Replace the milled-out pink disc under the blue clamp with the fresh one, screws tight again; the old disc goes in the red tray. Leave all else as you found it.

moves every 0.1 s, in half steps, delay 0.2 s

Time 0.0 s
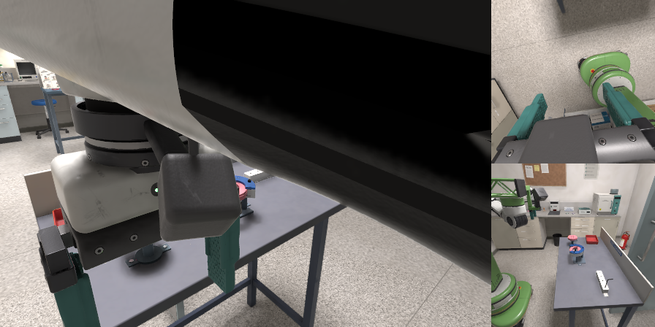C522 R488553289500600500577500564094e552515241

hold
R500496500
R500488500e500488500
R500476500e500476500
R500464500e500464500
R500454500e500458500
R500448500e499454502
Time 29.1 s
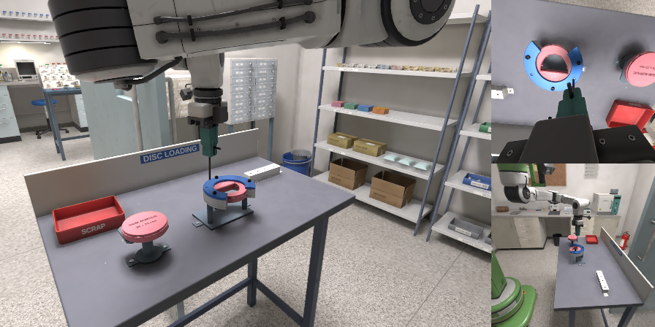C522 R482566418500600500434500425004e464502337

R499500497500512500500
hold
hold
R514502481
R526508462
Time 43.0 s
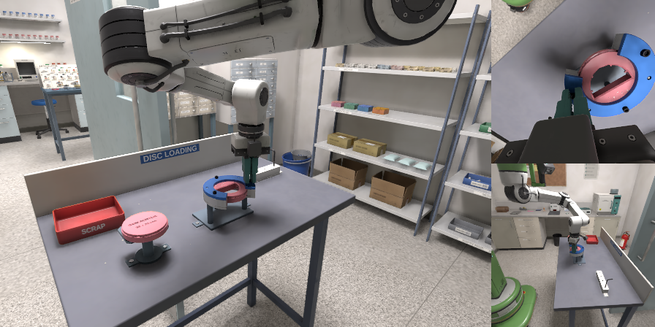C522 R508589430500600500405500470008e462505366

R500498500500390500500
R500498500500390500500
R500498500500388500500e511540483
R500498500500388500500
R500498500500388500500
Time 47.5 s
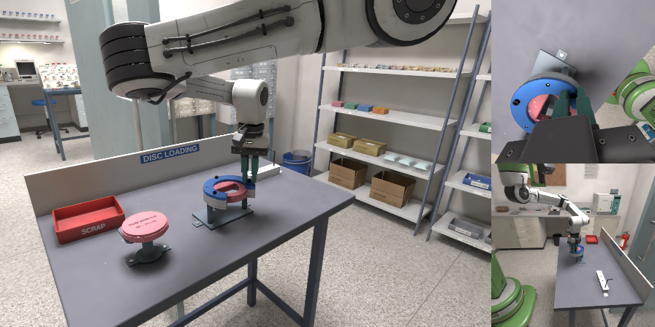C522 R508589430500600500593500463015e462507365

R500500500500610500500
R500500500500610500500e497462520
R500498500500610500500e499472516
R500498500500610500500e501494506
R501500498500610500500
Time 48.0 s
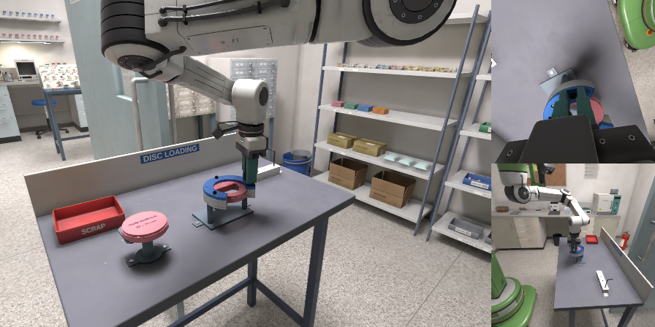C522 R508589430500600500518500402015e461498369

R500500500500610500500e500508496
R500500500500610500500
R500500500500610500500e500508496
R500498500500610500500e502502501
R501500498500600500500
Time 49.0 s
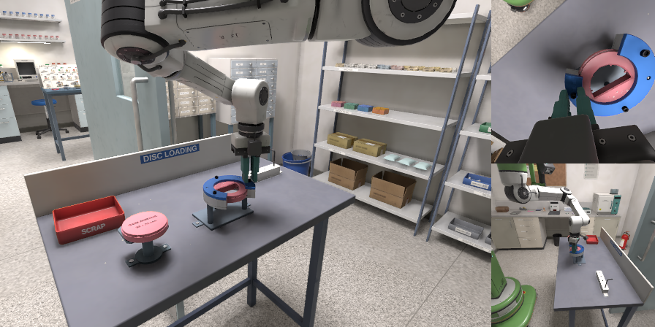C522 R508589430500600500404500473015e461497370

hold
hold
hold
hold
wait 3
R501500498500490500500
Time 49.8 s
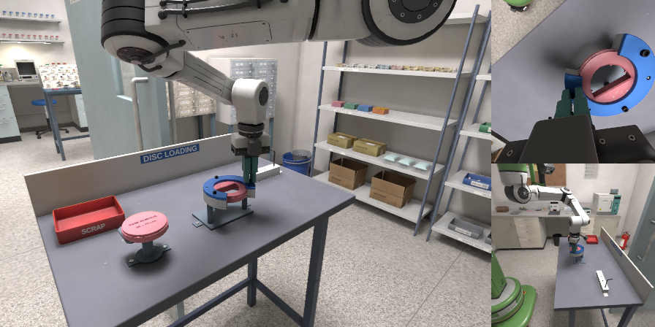C522 R508589430500600500404500473008e461497370

R501500498500450500500
R501500498500412500500
R501500498500394500500
R500500500500392500500
R500500500500390500500e505536484
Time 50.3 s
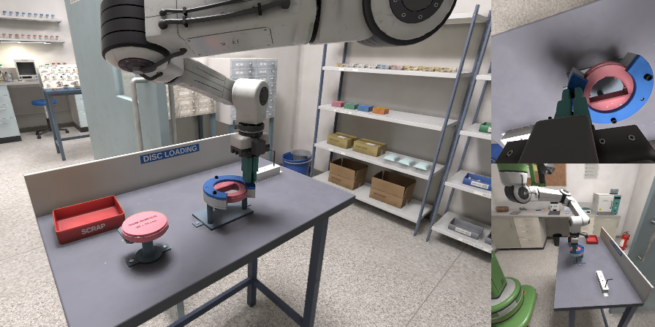C522 R508589430500600500431500428008e462502367

R500500500500390500500
R500500500500390500500
R500500500500392500500
R500500500502392501500
R500500500502390501500e512542481
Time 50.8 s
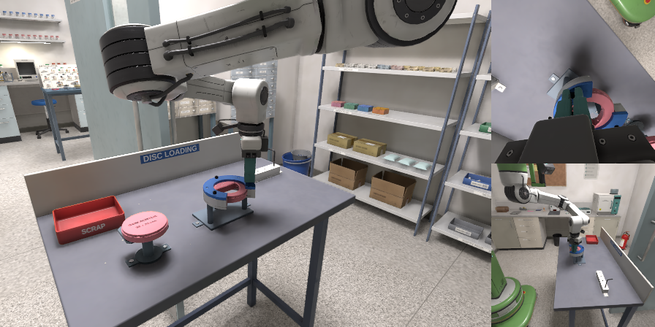C522 R508589430500600500523500403008e464513362

R500500500501390498500
R500500500501390498500
R500500500500390500500
R500500500500392500500e519546484
R500500500500392500500
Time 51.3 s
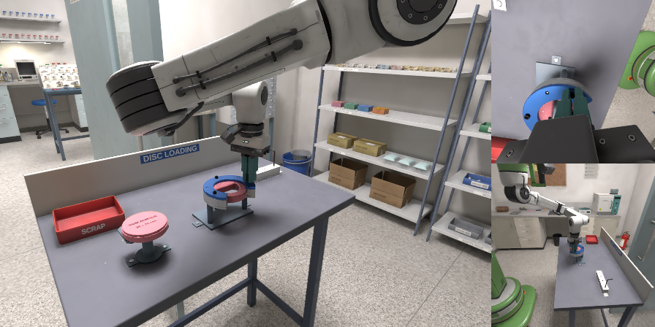C522 R508589430500600500595500468008e468525357

R500500500500390500500
R500500500500390500500
R500500500500390500500e524540492
R500500500502390501500e512518496
R500500500502392501500e501500498
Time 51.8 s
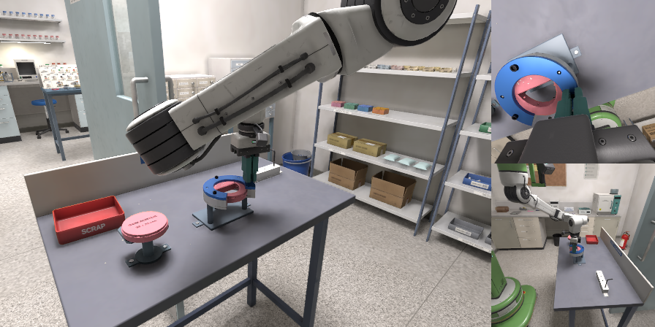C522 R508589430500600500578500562008e475538355

R500500500500392500500e496494500
R500500500500390500500e501504498
R500500500500390500500e501504498
R500500500500392500500e498498499
R500500500500392500500e505508496
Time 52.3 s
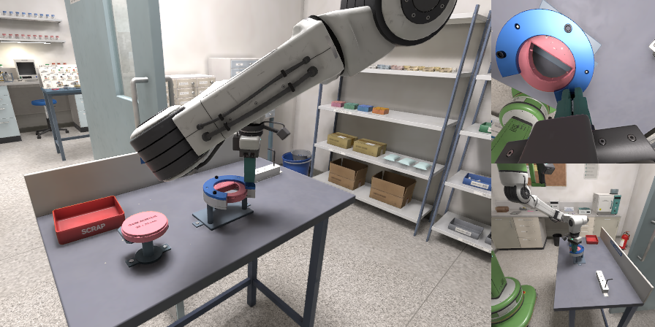C522 R508589430500600500490500600008e475539354

R500500500502400501510
R500500500502438501508
hold
R500500500500498500500
R501500498500510500500e492490502
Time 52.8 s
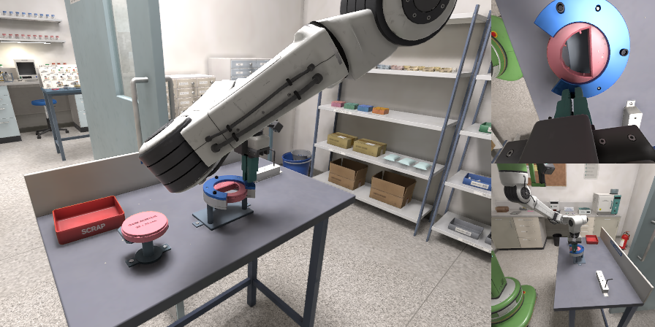C522 R508588430500600500430500572017e478543354

R501500498500546500500e479470503
R500500500500584500500
R500500500500602500500
R502500501500604500500e469446511
R500500500500604500500
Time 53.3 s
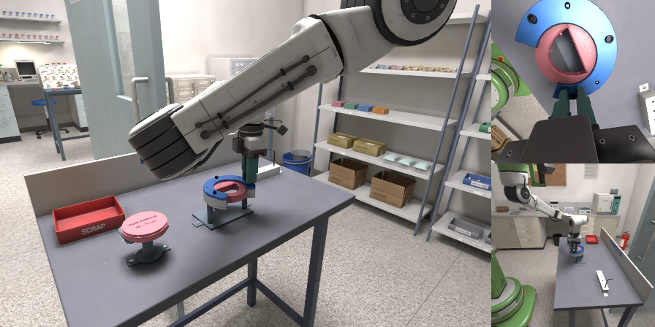C522 R508589430499600500474500597016e473535355

R500498500498604499500
R500498500498604499500e476450516
R500500500500604500500
R500500500500604500500
R501498498500604500500e485454517
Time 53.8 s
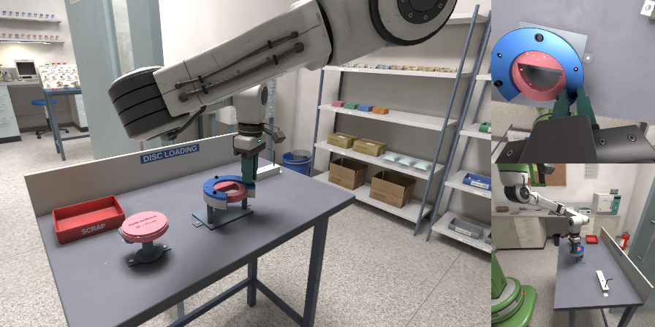C522 R507589430500600500564500577016e467522359

R500498500500604500500
R500498500500604500500
R500500500500604500500e489458517
R501500498500604500500
R500498500500604500500
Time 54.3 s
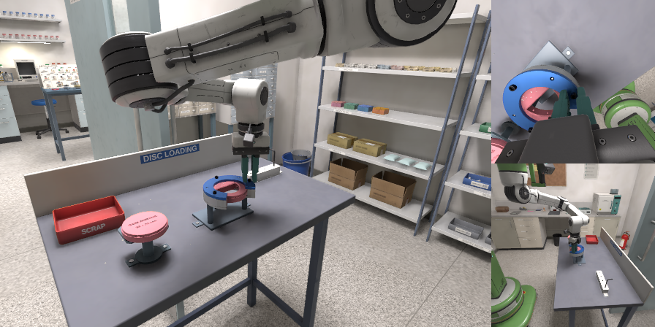C522 R508589430500600500600500493016e463510363

R500498500500604500500e494460520
R500500500500604500500
R500500500500604500500
R500498500500604500500
R500500500499604502500e499488509
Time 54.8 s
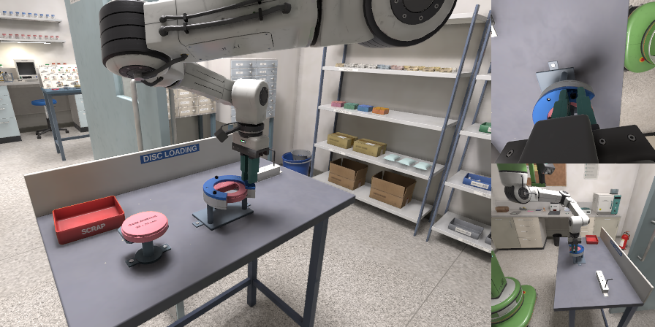C522 R508589430500600500552500414016e462501368

R502500501500604500500
R501500498500594500500
R498498499500558500500
R500498500
hold
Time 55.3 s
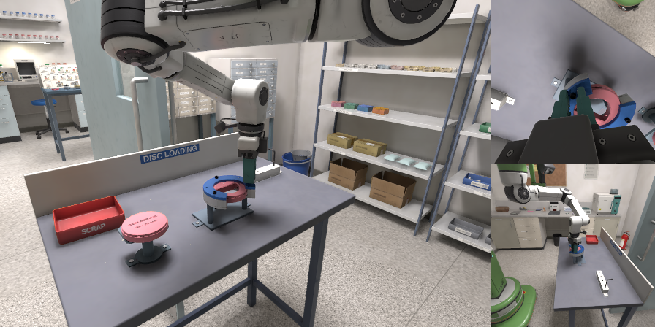C522 R508589430500600500473500404016e461496370

hold
R500500500500500500484
hold
hold
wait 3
R501500498500490500500
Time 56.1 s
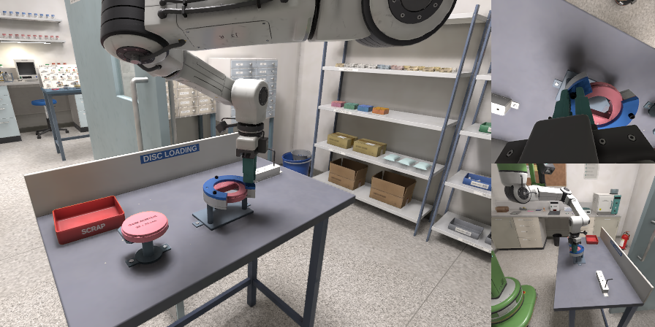C522 R507589430500600500472500404009e461496370

R501498498500452500500
R501498498500416500500
R501498498500400500500
R501498498500396500500
R501498498500396500500
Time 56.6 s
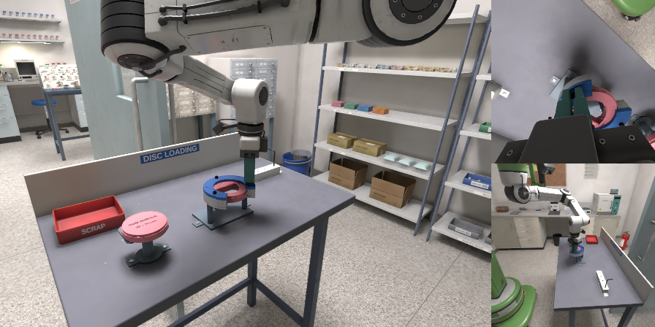C522 R507589430500600500513500401008e462502367

R500498500500396500500e506538483
R500498500500396500500
R500498500500396500500e508536484
R500498500500396500500
R500500500500396500500
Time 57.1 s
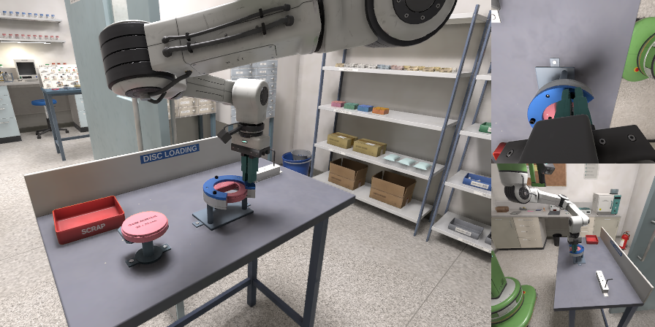C522 R508589430499600500588500453008e464512362

R500498500501396498500e513542482
R500498500501396498500
R500498500500396500500
R500498500502396501500
R500498500502396501500e521544485
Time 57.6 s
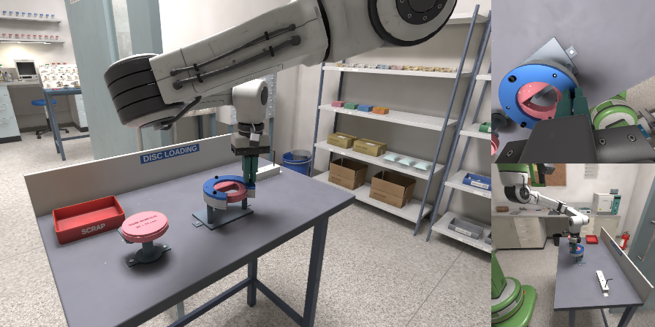C522 R508589430500600500589500545008e467524358

R500498500500396500500
R500498500500396500500
R500498500500396500500e528550489
R498500499500396500500e516526493
R498500499500396500500e510518495
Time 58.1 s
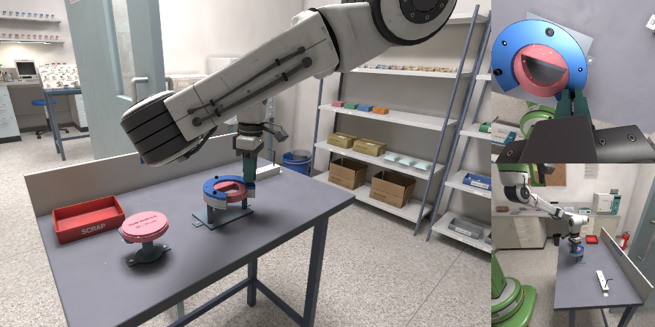C522 R508589430500600500515500599008e474537355

R498500499502396501500
R500498500502406501500e529542495
R500496500500442500500
R500494500
hold
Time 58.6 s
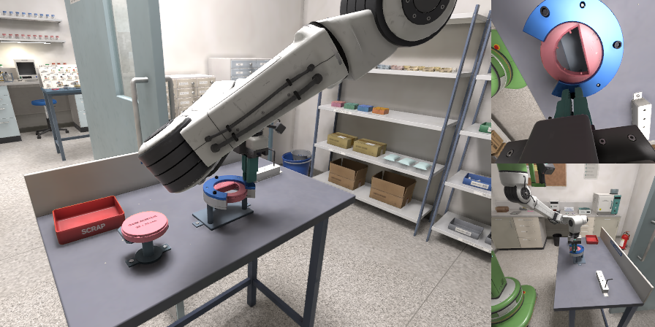C522 R508588430500600500433500574008e479545353

hold
R501500498500500500500
hold
R500494500
R502472504e483478513
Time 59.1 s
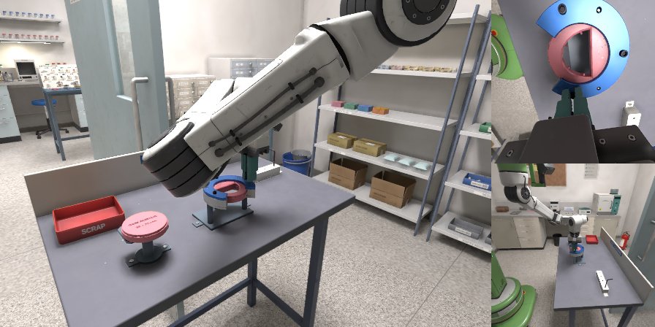C522 R508588430500600500430500572008e479545353

R504454512500504500500e466452528
R509456534500516500500e467450553
R513470558500534500500e479462572
R518488580500560500500e488466591
R521500591500580500500e492462599
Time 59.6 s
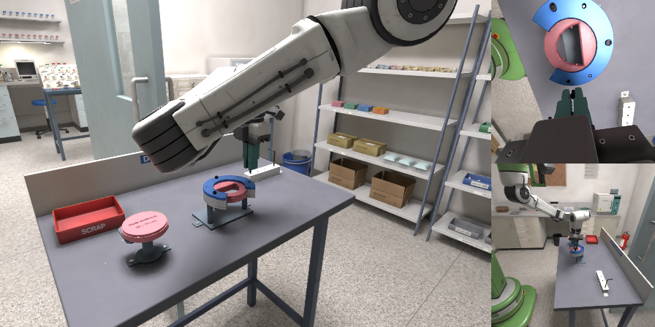C522 R509580435500600500436500577008e474537359

R522506594500592500500e498460598
R520508588500598500500e503460589
R517508582503600499500e509462581
R518506577501598498500e512464576
R517506579500598500500e519468575
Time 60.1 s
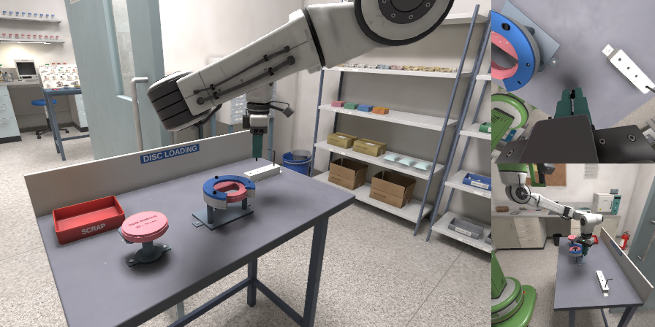C522 R515581460500600499518501598008e473525389

R519506583502600501500e526472575
R520506585503600499500e534484573
R520508588500596500500
R521516591500588500500
R521528586502574501500
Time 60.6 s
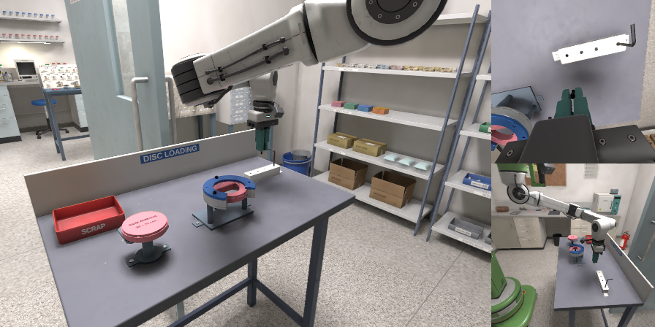C522 R520583482500600499588500547008e482519409

R514554565502546501500
R508574540502518501500
R503572518e528526512
R500554504
R499528497500500500500
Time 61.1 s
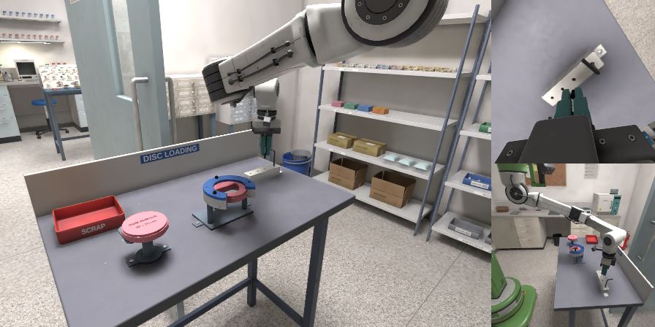C522 R523596497500600500599500513008e494522422

hold
R500500500
hold
hold
R501512498
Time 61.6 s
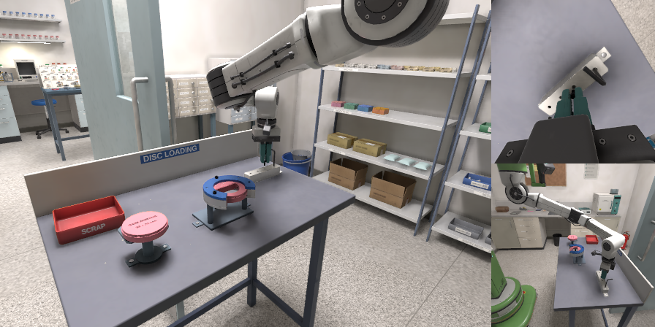C522 R523600497500600500599500513008e495524422

R502528497
R503532499
R503526499
R500516500
hold
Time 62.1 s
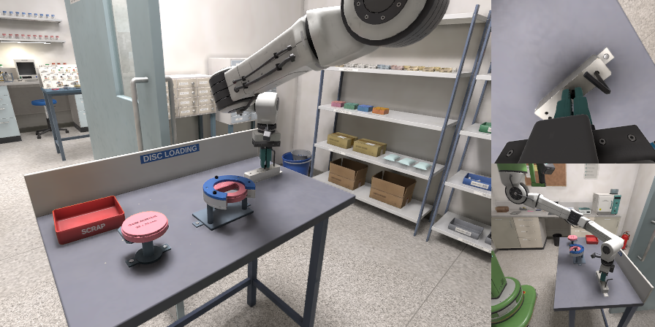C522 R524606497500600500599500513008e497527422

hold
hold
R501498498501500498514
hold
hold
R500500500
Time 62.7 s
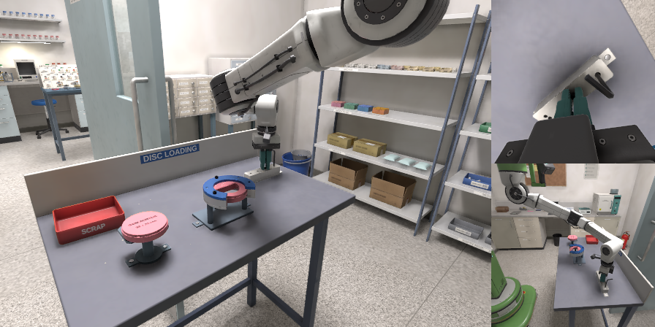C522 R524607497500600500599500513008e497527421

hold
hold
hold
hold
hold
hold
